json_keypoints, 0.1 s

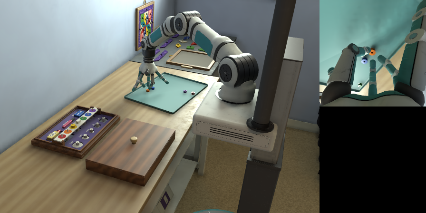R 606 -437 41, 0 1 -100, 81 -59 0, 27, tips 0 -22 147, 113 -37 129, 13 17 147, -13 17 147, -111 -36 131. Base. Camera -75 1198 866, 30 -83 -48, -93 -36 4
{"arm": {"points": [605.9, -437.6, 161.2, 587.1, -422.8, 41.3, 625.0, -450.7, 41.1], "thumb": [0.0, -21.5, 146.6], "index": [113.0, -36.9, 129.0], "middle": [12.9, 17.4, 146.5], "ring": [-12.5, 17.4, 146.7], "little": [-111.4, -36.2, 130.6]}, "base": [0.0, 0.0, 0.000]}

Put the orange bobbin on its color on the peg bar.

{"arm": {"points": [605.2, -441.7, 157.0, 586.6, -427.3, 37.0, 624.4, -455.3, 37.0], "thumb": [0.0, -21.1, 146.6], "index": [113.3, -37.1, 128.7], "middle": [12.9, 17.3, 146.5], "ring": [-12.8, 16.7, 146.7], "little": [-113.3, -36.7, 128.6]}}
